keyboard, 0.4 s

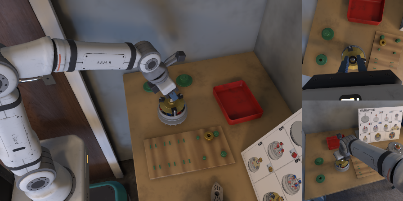R 9 701 589, 31 94 16, 46 0 -89, 24. Camera 829, -7 78 63, 100 9 0

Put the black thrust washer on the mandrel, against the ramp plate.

> f12 w1 x24
